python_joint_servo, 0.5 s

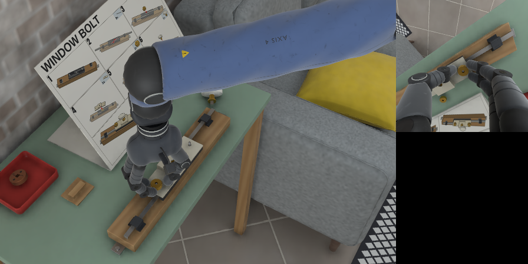R joints -31 119 19 99 -70 22 82, 670 -660 67, 1 1 -100, 83 56 1, 23, tips 0 -24 176, 15 18 177, -15 25 178. Torso joints 449. Base. Camera 466 -67 992, 12 -62 -77, -98 -19 0
arm.servo_j([-0.545, 2.086, 0.330, 1.724, -1.217, 0.384, 1.428])
arm.gripper.move(0.023)
arm.move_thumb(0.000, -0.024, 0.176)
arm.move_index(0.015, 0.018, 0.177)
arm.move_middle(-0.015, 0.025, 0.178)
torso.move(0.449)
base.move(0.000, 0.000, 0.000)

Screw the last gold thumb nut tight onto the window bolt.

arm.servo_j([-0.512, 2.107, 0.304, 1.711, -1.223, 0.414, 1.279])
arm.gripper.move(0.031)
arm.move_thumb(0.000, -0.027, 0.176)
arm.move_index(0.015, 0.025, 0.177)
arm.move_middle(-0.015, 0.029, 0.178)
